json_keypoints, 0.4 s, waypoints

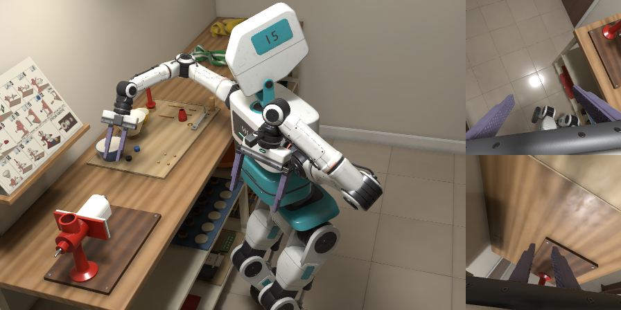R 551 -333 151, 48 35 -80, -82 51 -27, 36. L 297 344 323, 30 0 -96, 48 -86 15, 128. Base. Camera 809 1389 1264, -33 -76 -56, -89 44 -7
{"right": {"points": [493.0, -374.8, 247.9, 573.7, -347.7, 158.9, 528.2, -319.0, 143.9]}, "left": {"points": [261.3, 344.3, 437.9, 332.6, 280.6, 334.3, 261.2, 408.4, 312.3]}, "base": [0.0, 0.0, 0.000]}

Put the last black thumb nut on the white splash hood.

{"right": {"points": [469.6, -426.4, 252.0, 527.2, -406.5, 145.0, 473.5, -398.1, 132.2]}, "left": {"points": [261.7, 344.3, 437.5, 332.9, 280.6, 333.9, 261.5, 408.4, 312.0]}}
